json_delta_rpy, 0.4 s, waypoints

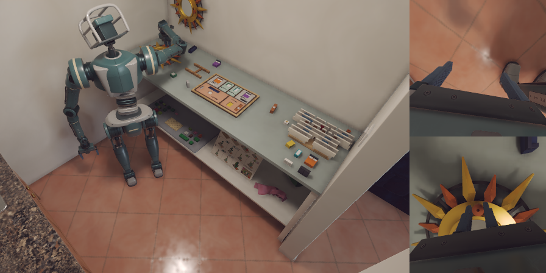R 551 -484 880, 17 -20 -97, -77 -63 -1, 25. L 96 375 295, -1 1 -100, 0 -100 -1, 110. Base. Camera -1395 55 1996, 59 -29 -75, -39 -92 4

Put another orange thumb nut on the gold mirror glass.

{"right": {"position": {"x": 0.0, "y": 0.0, "z": -2.8}, "grip": 0.13}, "base": {"forward": -0.1, "left": -0.1, "turn_left": 0.0}}
